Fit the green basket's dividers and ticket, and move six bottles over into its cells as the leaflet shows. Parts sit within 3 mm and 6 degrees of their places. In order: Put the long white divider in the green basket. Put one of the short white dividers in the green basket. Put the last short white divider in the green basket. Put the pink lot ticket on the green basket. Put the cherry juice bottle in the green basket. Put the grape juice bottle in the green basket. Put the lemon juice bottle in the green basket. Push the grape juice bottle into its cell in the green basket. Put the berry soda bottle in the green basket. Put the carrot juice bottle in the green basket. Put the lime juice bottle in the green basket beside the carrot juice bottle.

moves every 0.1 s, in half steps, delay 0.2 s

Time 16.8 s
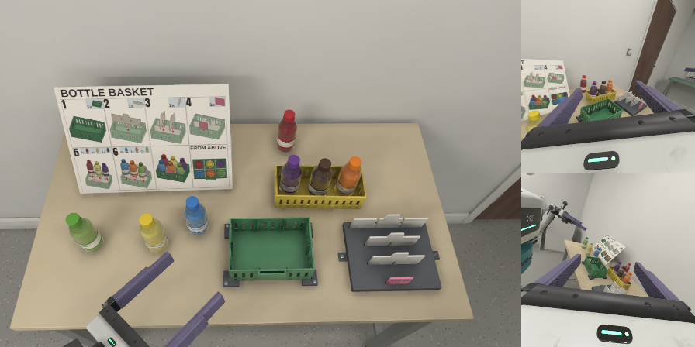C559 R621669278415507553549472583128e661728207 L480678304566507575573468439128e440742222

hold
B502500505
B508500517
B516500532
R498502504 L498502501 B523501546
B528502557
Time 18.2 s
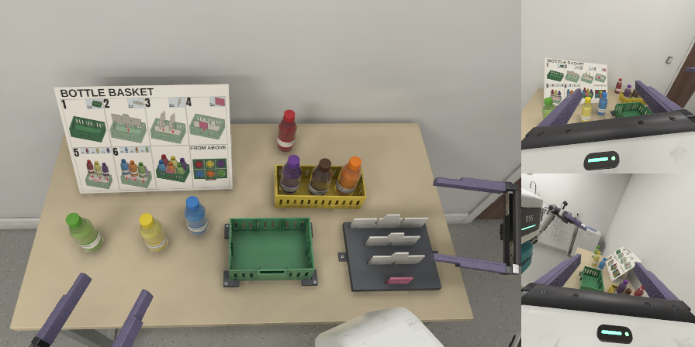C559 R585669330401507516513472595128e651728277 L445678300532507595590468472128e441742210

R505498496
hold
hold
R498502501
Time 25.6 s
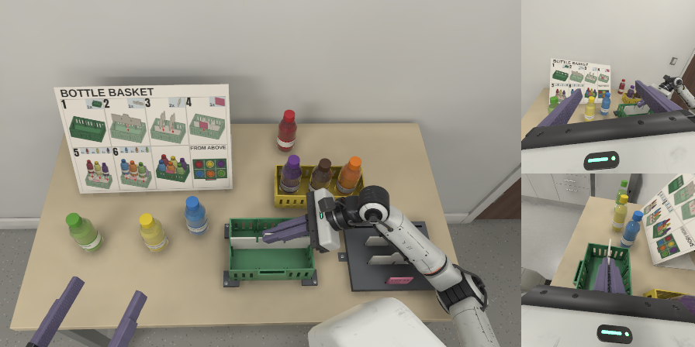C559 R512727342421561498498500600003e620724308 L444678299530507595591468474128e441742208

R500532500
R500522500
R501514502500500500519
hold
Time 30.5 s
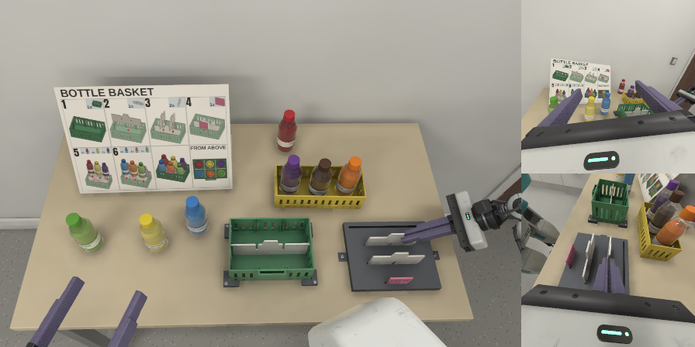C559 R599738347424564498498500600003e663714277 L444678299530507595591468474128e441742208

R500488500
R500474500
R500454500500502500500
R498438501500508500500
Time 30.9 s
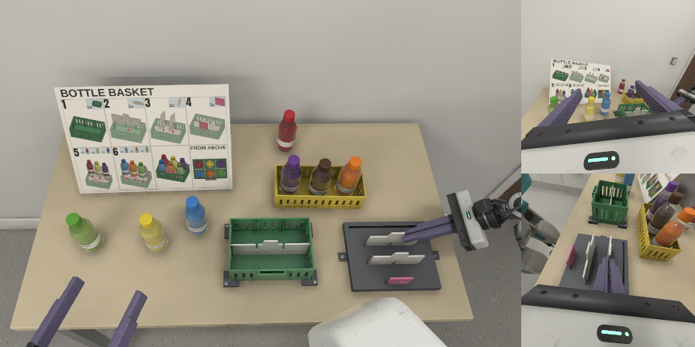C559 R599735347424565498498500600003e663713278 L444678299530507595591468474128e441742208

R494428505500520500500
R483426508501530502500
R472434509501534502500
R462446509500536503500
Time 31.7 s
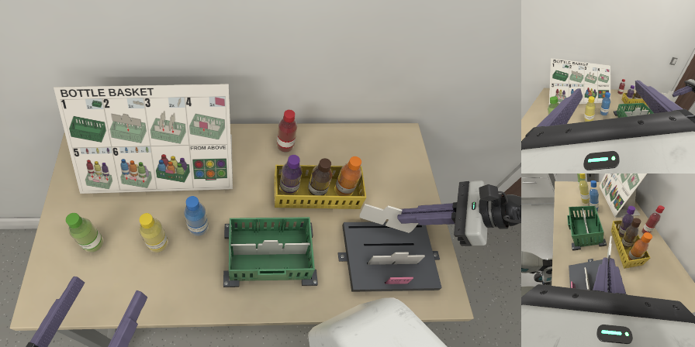C559 R587711350429565527536500593003e669704275 L444678299530507595591468474128e441742208

R416490506501536502500e467514555
R417490503500536503500e449520572
R416492499500536503500e430522586
R416490496501536502500
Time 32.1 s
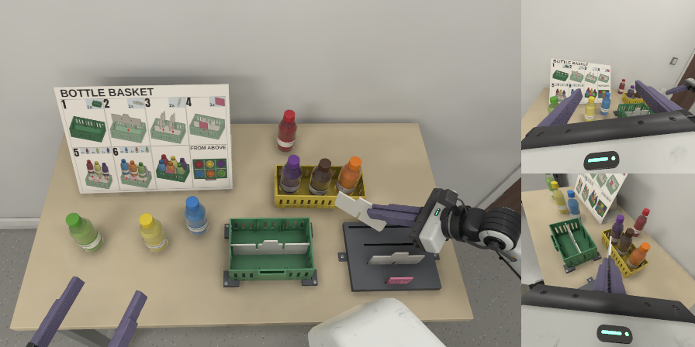C559 R570709351439565546560500580003e665705284 L444678299529507595591468474128e441742208

R417490493500536500500
R417490490500536500500
R418490487500536500500e373478587
R417490483498536501500e377444576
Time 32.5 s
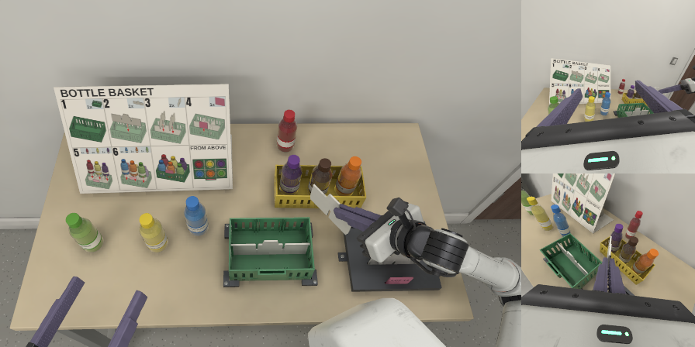C559 R551707350454565561580500560003e645709305 L444678299529507595591468474128e441742208

R417490480498536501500e378420565
R419490476500534500500e372410547
R418490472500534500500e372402530
R420492470498534501500e377386510 Le498500501
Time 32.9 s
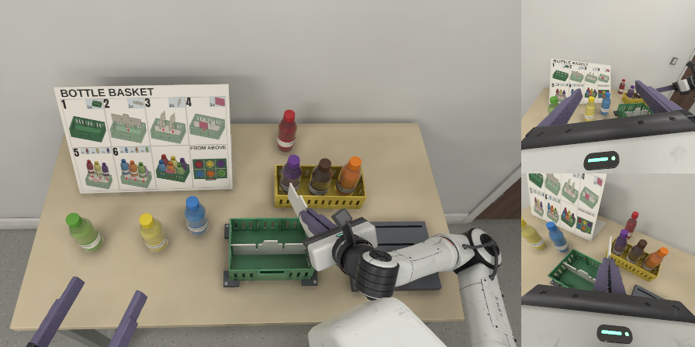C559 R530704346475565572594500533003e609692324 L444678299529507595591468474128e441742208

R431504472498534501500e391392492
R443516475500532503500e403412478
R454540479500520503500e427448477
R466560485498508501500e454472482
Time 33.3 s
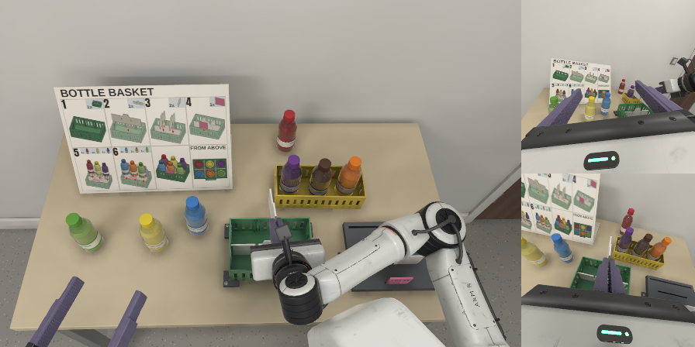C559 R516704340494564576600499509003e588674325 L444678299529507595591468474128e441742208

R481554492498502501500e481482492
R495536496e494484495
R499518498e500484497
Re500486497
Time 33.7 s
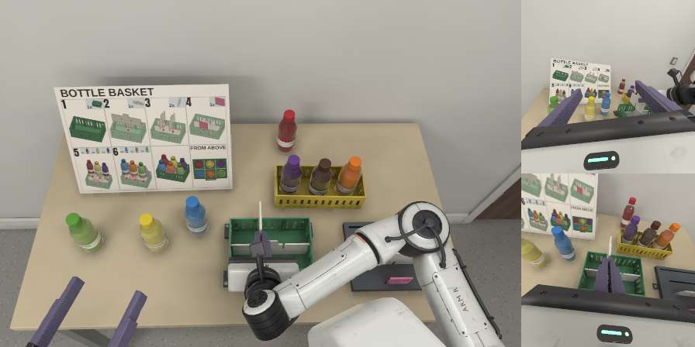C559 R510715338499564577600500502003e577665321 L444678299530507595591468474128e441742208

R500502500
hold
R500500500
hold
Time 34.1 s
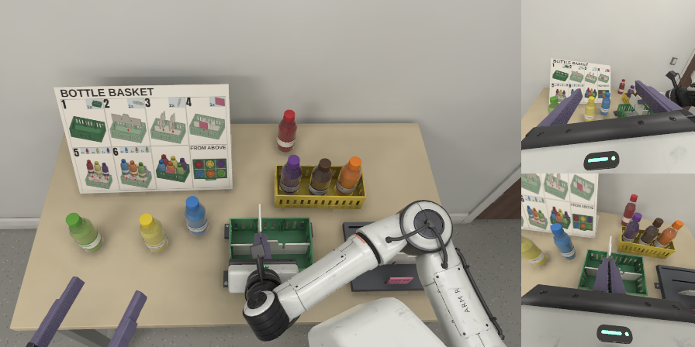C559 R510717338498564576600500502003e577662320 L444678299530507595591468474128e441742208

R499500498
R496506498498500501500e498492497
R493514498498498501500e496488495
R495518496498498501500e498492497
R499518498e495494496
R500520500
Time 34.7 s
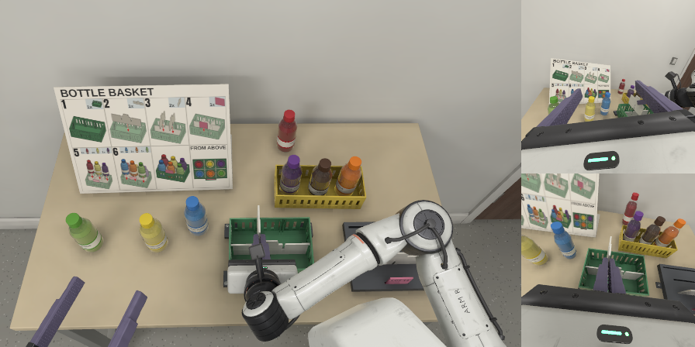C559 R508719337497565576600501503003e576661320 L444678299530507595591468474128e441742208

R500522500
R500530500
R500540500
R500546500
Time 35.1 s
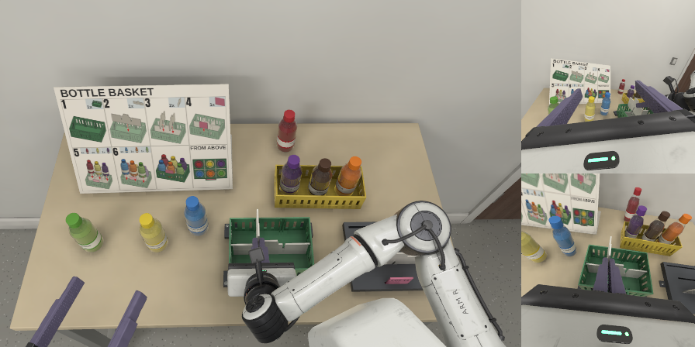C559 R508723337497565576600501503003e575661320 L444678299530507595591468474128e441742208

R500546500
R500542500
R500538500
R500526500
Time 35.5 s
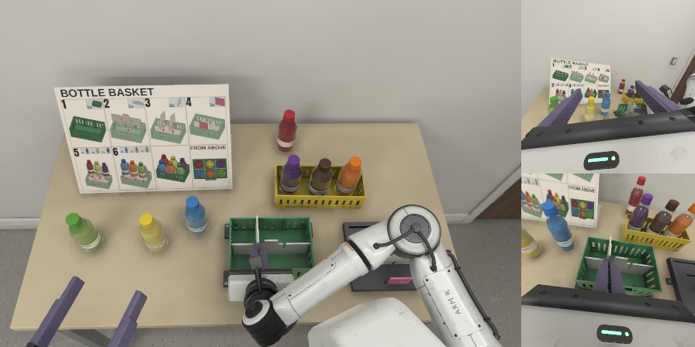C559 R508732337497565576600501503003e574667320 L444678299530507595591468474128e441742208

R500514500500500500519
hold
hold
hold
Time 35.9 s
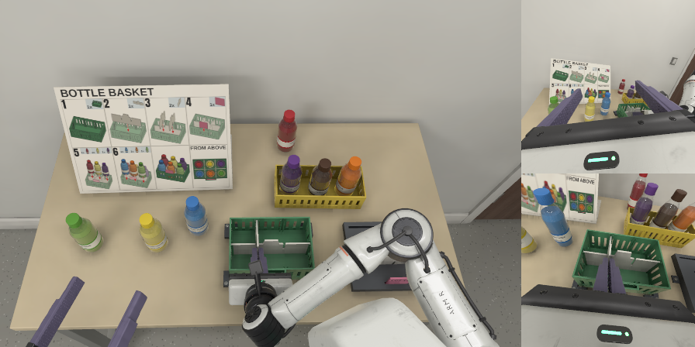C559 R508738337497564576600501503003e572670320 L444678299530507595591468474128e441742208

hold
hold
hold
hold
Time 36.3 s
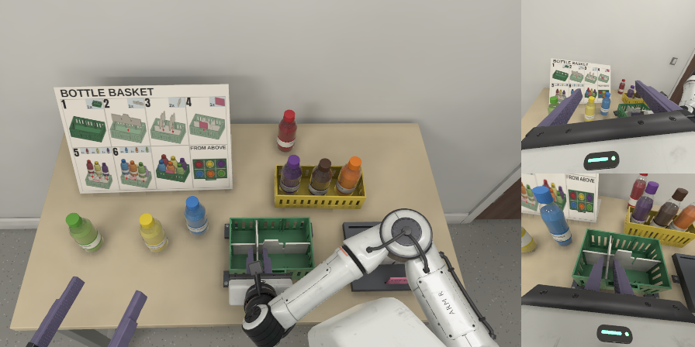C559 R508738337497565576600501503022e573670320 L444678299530507595591468474128e441742208

R501486494 L510504510498502501460
R500470487 L521508521498506501460
R501446484 L537516539498512504460
R506428491500498500500e512440493 L551522554495516506500
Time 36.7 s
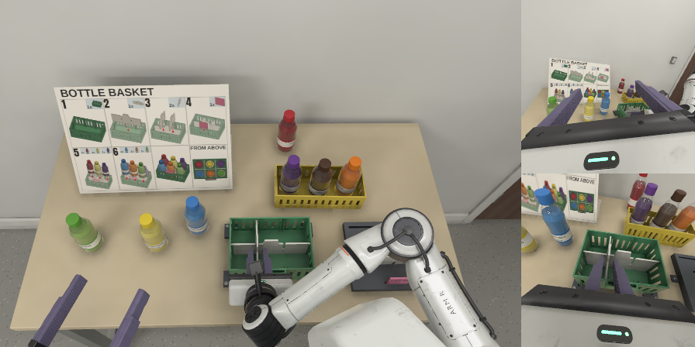C559 R509736336497565576600501503022e573670320 L445679301531508595591468473128e441741209

R512434529502490499500e543424497 L563526563493518508460
R518446569504482499500e576446508 L571528567493520508460
R522456591503478500500e594476514 L575530569492522509460
R520460595503478500500e598496516 L577530565493522510462
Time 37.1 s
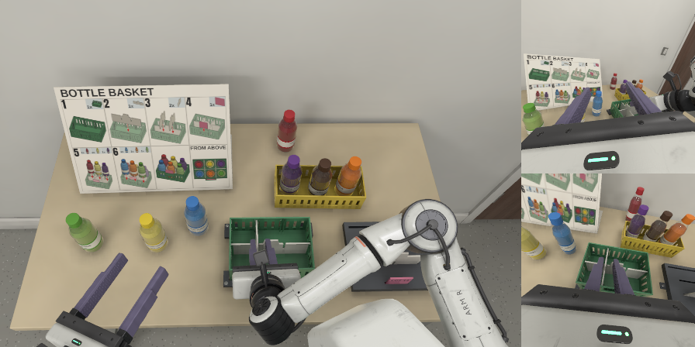C559 R510722339493564576600501508022e577658319 L458684313543513590588471462075e436739212

R518462597506478501500 L579530561494524509500
R520462595506478501500 L581530557494524509500
R519458594504480502500 L583530553494524512500
R517456592504480502500 L585530549494524512500e470464580
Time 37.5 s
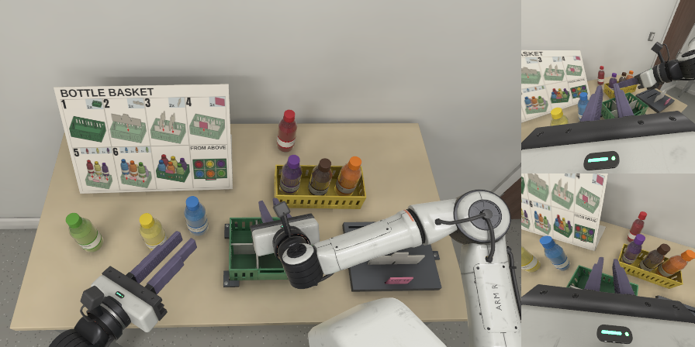C559 R515713361480562576597500525022e598655322 L475690327557521579581475448026e424731221

R519456591504480502500 L587530545496524511500e492482592
R519456591504480502500 L591528541497524512500e509494598
R519452591504480502500 L594528534497526512500e526502601
R519452591504482502500 L595528529497526512500
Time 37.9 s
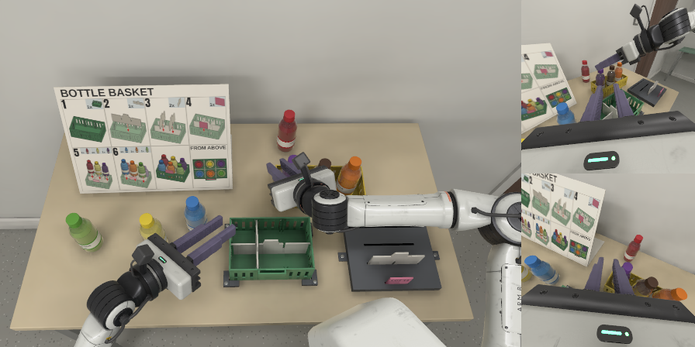C559 R519704382468560573592500540022e613656321 L495697338569530566572479434026e418723239

R518452589504482502500 L598528523498526511500
R517452588504482502500 L599528518500526513500
R517454582504484502500 L600528512500526513500
R516460574504486502500 L600526507500528513500
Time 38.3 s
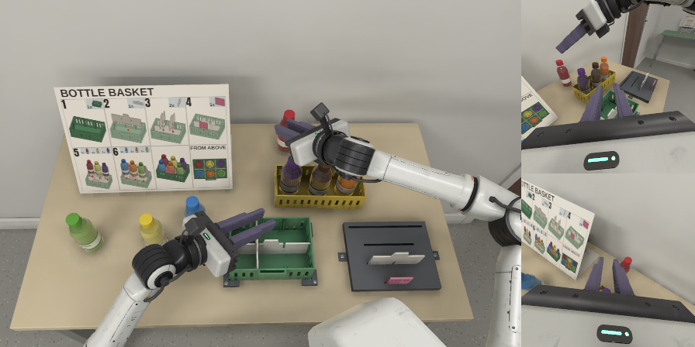C559 R524691405456557569584500554022e618657321 L519704344578539549558485420026e429724265

R510470553503490500500 L601524501500526513500
R505480534503494500500 L602524495500526513500
R502492516503496500500 L602524488502526513500
L601522484502526513500
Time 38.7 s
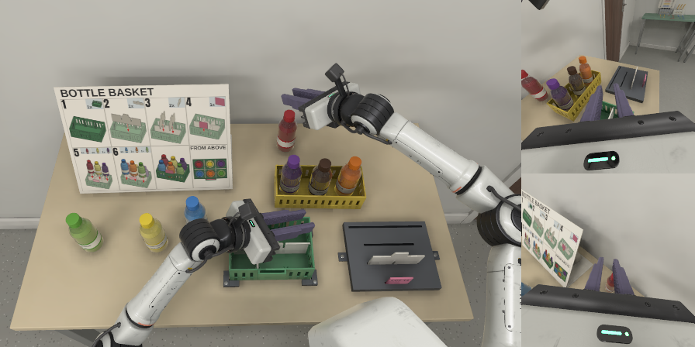C559 R526685416450556566580500560022e615659322 L539710345582546534543489411026e438723277

L600520479501524512500
L597520476503522510500e574490542
L596524475503522510500
L593528474503520510500
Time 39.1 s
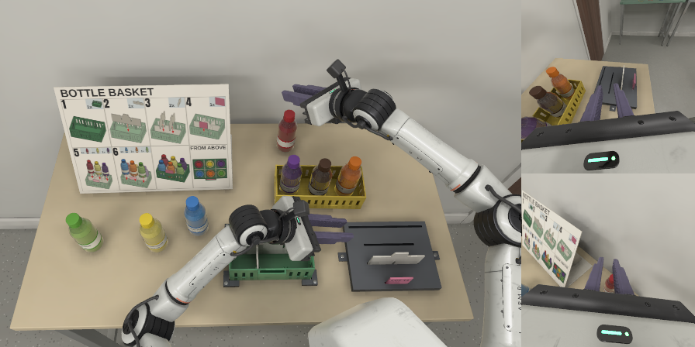C559 R526684418449555566579500561022e614660322 L561715341582554519526494404026e453720290

L583534477504520509500
L569540482506520508500
L544536489505516506500
L522526496501510504500
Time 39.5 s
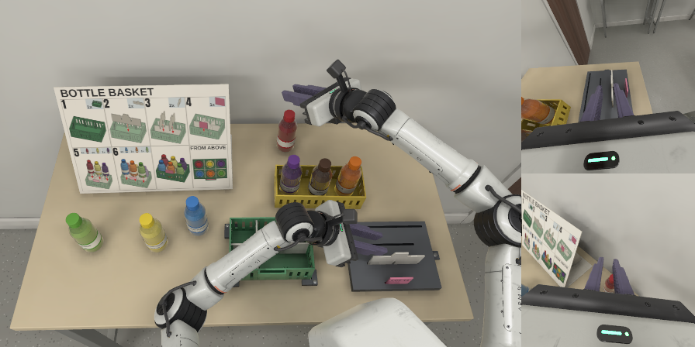C559 R526684418449555566579500561022e614660322 L581722336580560507510498400026e469717296

L509514498
L502504499500502500500
hold
hold
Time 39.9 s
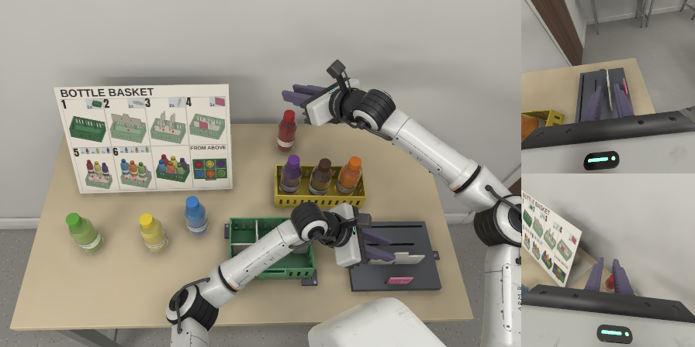C559 R526684418449555566579500561022e614660322 L586727335578562502503499400026e475717297

hold
L506512501
L512526499
L518536497
L519540498501502502500
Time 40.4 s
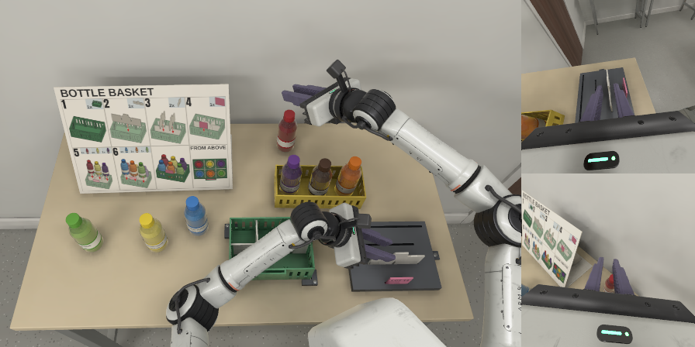C559 R526684418449555566579500561022e614660322 L586728335578562502503500400026e475717297

L516534501
L510524500
L504512499
L502504499502500499500
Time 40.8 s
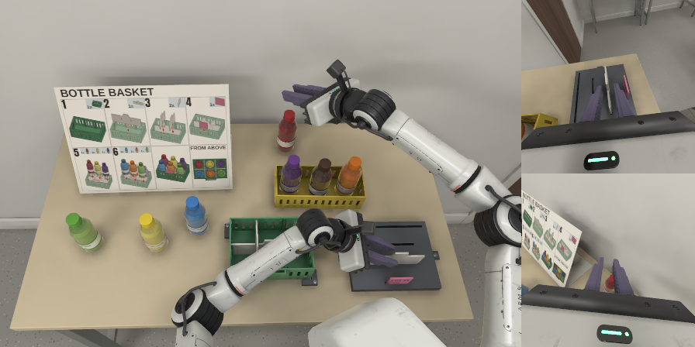C559 R526684418449555566579500561022e614660322 L590736334578563501502500400026e478720296

hold
L500500500500500500474
hold
hold
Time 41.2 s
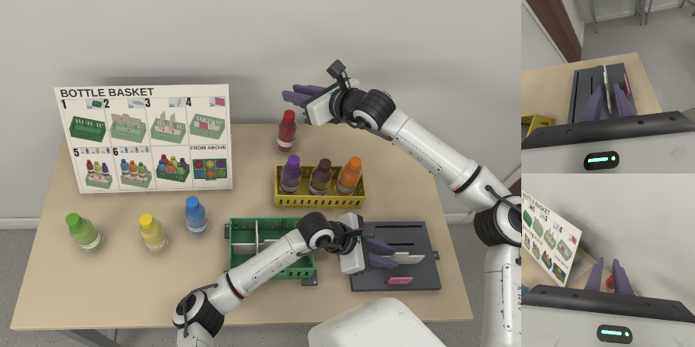C559 R526684418449555566579500561022e614660322 L591737334578562502502501400026e478721295

hold
hold
hold
L500498500
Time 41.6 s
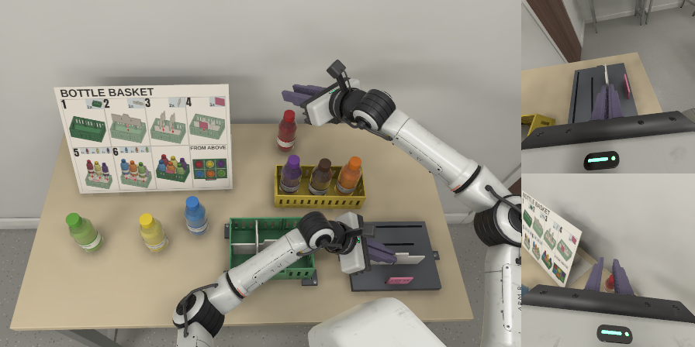C559 R526684418449555566579500561022e614660322 L591737334578563502502501400003e478721295

L500488500
L500474500500498500500
L500460500500492500500
L500450503500486500500e500488507
L495444506500476500500
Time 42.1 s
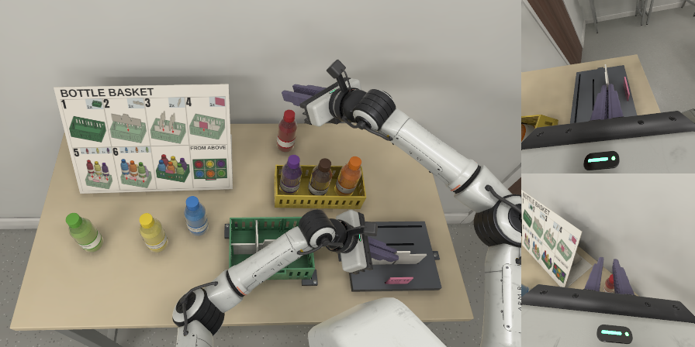C559 R526684418449555566579500561022e614660322 L591733334578563503503501400003e478719296

L489444508500468500500
L483448511500466500500
L479454509500466500500
L472464509500464500500
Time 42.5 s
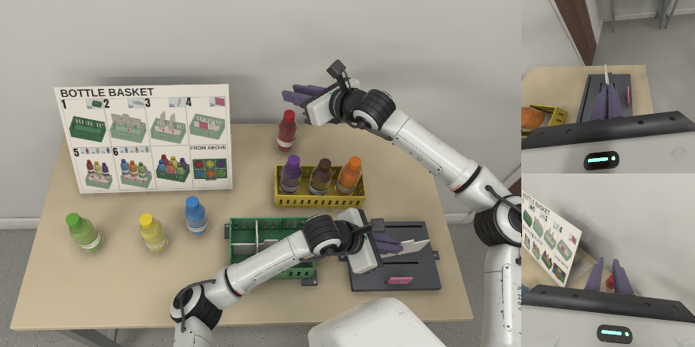C559 R526684418449555566579500561022e614660322 L589721336576562519523501403003e477716298

L467470510500464500500
L460478510498466501500
L454484509498464501500
L446490508500464500500e489506496
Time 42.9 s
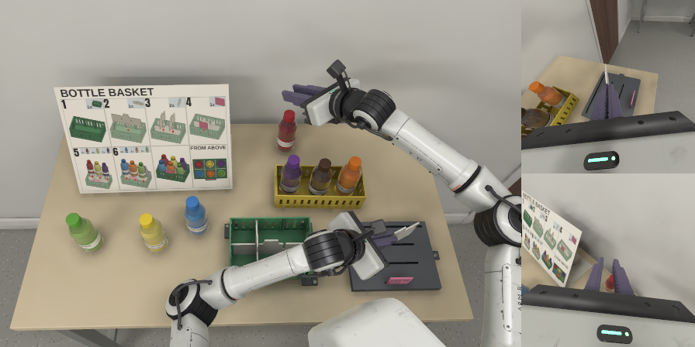C559 R526684418449555566579500561022e614660322 L582713338568562538549501413003e475713299

L438496507501464502500e485510494
L430500508500464500500
L426502506498464501500
L425502504500464503500e465482504
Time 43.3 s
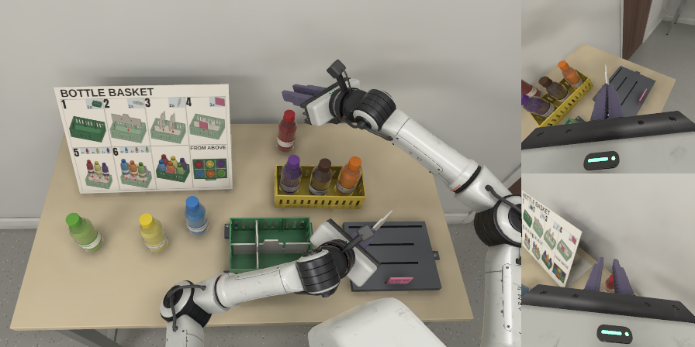C559 R526684418449555566579500561022e614660322 L569711339555562556571501429003e472714299

L427502503501464502500e457462510
L428502502498464501500e458454511
L430500500498466501500e466448511
L433500498498466501500e473446511
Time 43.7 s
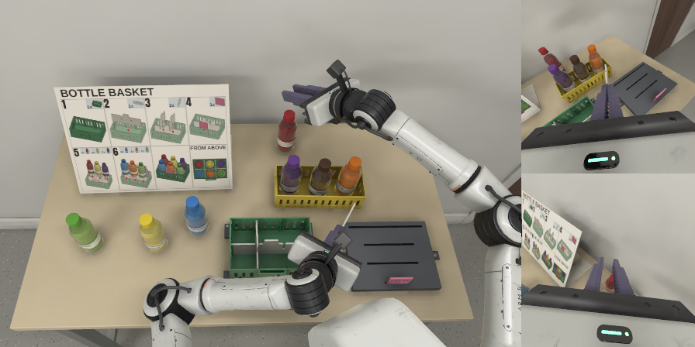C559 R526684418449555566579500561022e614660322 L553712340538562569588501452003e465711299

L435500497498464501500e478446511
L435500494498464501500e487450510
Re499492498 L438502492500464500500e493460508
L443504491500466500500e499464506
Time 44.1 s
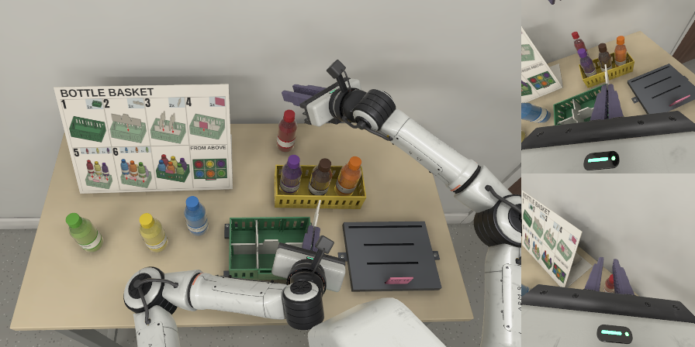C559 R526684418449555566579500561022e614660322 L536711340515562577598500480003e457697301

L451508492498470501500e499470506
L468518494498482501500e496482501
R500500500 L485522496e490490497
L494514499e490488497
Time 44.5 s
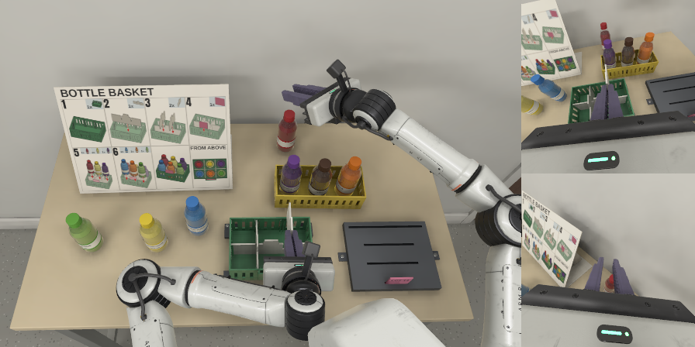C559 R526684418449555566579500561022e614659322 L526714338499563578600500501003e456691302

L498506501500500500500e494488499
Le500490500
hold
hold
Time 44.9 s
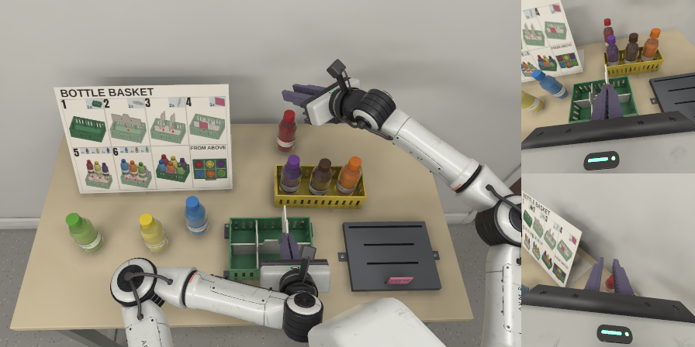C559 R526684418449555566579500561022e614658322 L525716338498562578600500502003e454689302

hold
L501506502
L504514502502500499500e500492500
L504518502e500488500
L501518502e499494498
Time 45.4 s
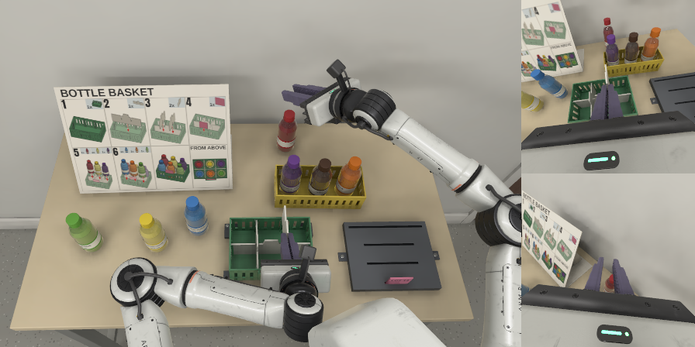C559 R526684418449555566579500561022e614659322 L525717338498563578600500502003e454689302

L500520500e494492499
L500522500e494492499
L500530500e497490500
L500540500e500486500
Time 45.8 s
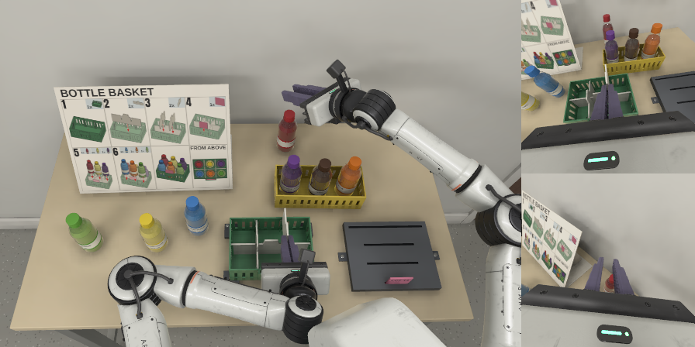C559 R526684418449555566579500561022e614659322 L525721338498562579600500502003e453687302

L500544500e498486501
L500544500e501486502
L500542500e510486503
L500536500e505484504
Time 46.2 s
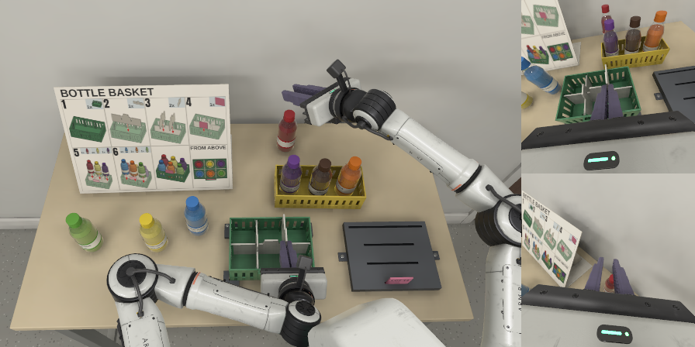C559 R526684418449555566579500561022e614659322 L525730338499562579600500502003e453684302

L499524498e507482502
L499514498500500500519e507484502
hold
hold
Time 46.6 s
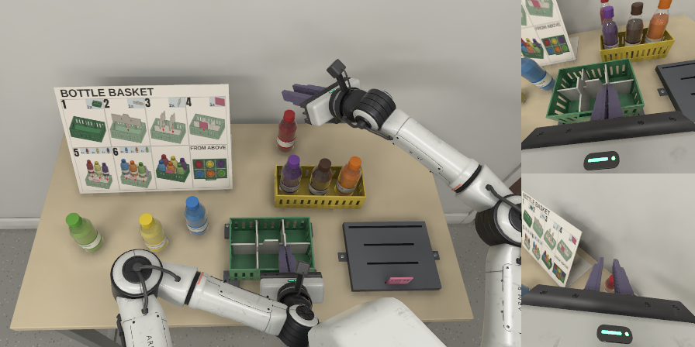C559 R526684418449555566579500561022e614658322 L525737338499562579600500502003e455680303

L500500500
hold
hold
hold
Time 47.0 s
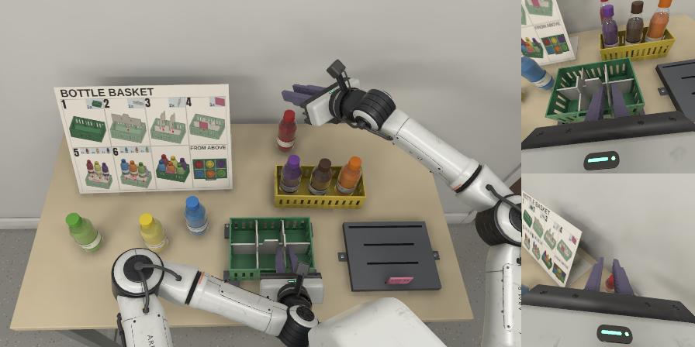C559 R526684418449555566579500561022e614658322 L525738338499562579600500502022e455680303

hold
L500486497
L500468497502502499504
L504446499
L513430508500506500500
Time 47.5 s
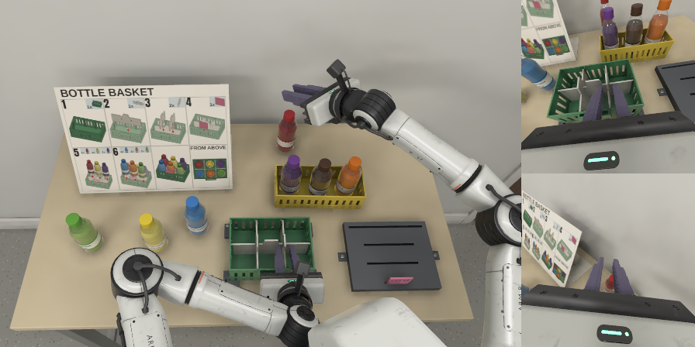C559 R526684418449555566579500561022e614658322 L525734338499562579600500501022e454678303

L536436531500518500500
L554450554500528500500e491464492
L564460564500534500500
L568464564502536499500
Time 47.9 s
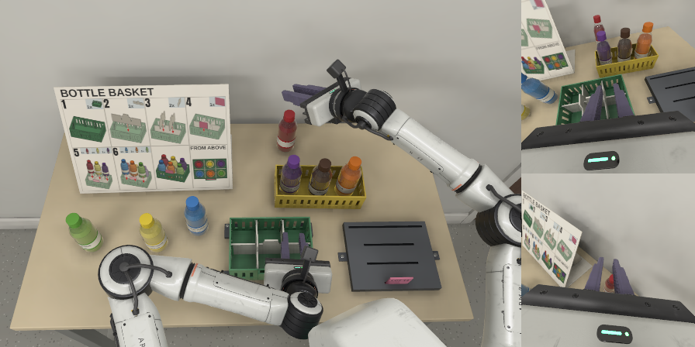C559 R526684417449555566579500561022e614658322 L531722343507561579600500492026e453672302

L568470556502536499500
L568476546502538499500
L565480533502538499500e500496500
L564484522502538496500e503494500
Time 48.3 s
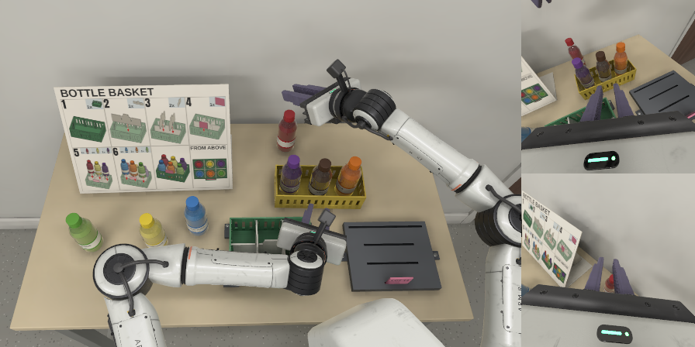C559 R526684418449555566579500561022e614659322 L548714357530561573593500462026e453668301

L560490510500538497500
L559496498502536499500
L558498486502536499500
L555502476502536499500
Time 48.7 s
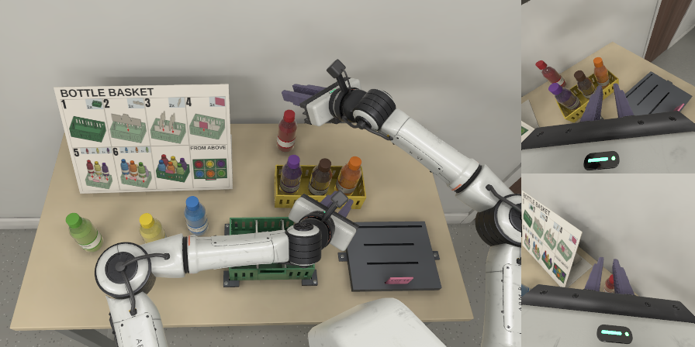C559 R526684418449555566579500561022e614658322 L559711359547561564581500441026e453667301

L551506464502536499500
L548510454500536497500
L546514442500536497500e504504502
L545518431500536500500
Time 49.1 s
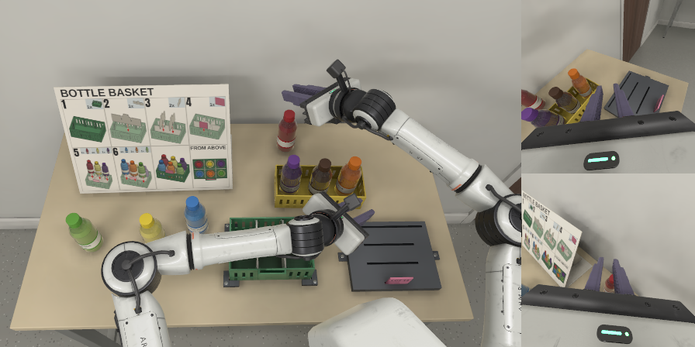C559 R526684418449555566579500561022e614658322 L571712353563560549561500421026e455669302

L542524420500536500500
L540532417499536498500
L540540424499536498500
L542548433500536500500e519528508
